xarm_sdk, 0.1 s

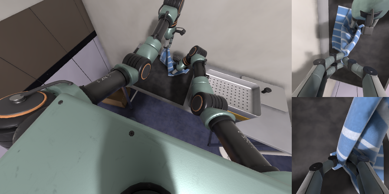R 669 34 844, 11 44 -89, 99 -10 7, 0, tips 0 -6 145, 12 3 146, -12 5 147. L 720 113 1008, 25 -1 -97, -97 7 -25, 0, tips 0 13 143, 12 0 145, -12 4 144. Base. Camera 114 24 1426, 42 17 -89, 37 -93 0
right.set_servo_cartesian([669.2, 33.8, 844.2, 175.4, -26.8, 86.1])
right.set_gripper_position(0)
right.move_thumb(0.0, -5.7, 145.5)
right.move_index(11.5, 3.1, 145.7)
right.move_middle(-11.5, 4.6, 147.3)
left.set_servo_cartesian([719.9, 113.1, 1007.7, -165.4, 0.2, -93.9])
left.set_gripper_position(0)
left.move_thumb(0.0, 12.7, 143.1)
left.move_index(11.5, 0.5, 145.3)
left.move_middle(-11.5, 3.8, 144.0)
base.move(0.0, 0.0, 0.0)

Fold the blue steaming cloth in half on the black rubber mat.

right.set_servo_cartesian([666.7, 20.3, 849.6, 176.3, -24.8, 86.3])
right.move_thumb(0.0, 22.3, 127.4)
right.move_index(11.5, -16.9, 134.2)
right.move_middle(-11.5, -19.6, 133.7)
left.set_servo_cartesian([719.9, 112.9, 1007.9, -165.4, 0.2, -93.9])
left.set_gripper_position(1)
left.move_thumb(0.0, -8.6, 131.3)
left.move_index(11.5, 18.9, 134.3)
left.move_middle(-11.5, 19.1, 134.6)
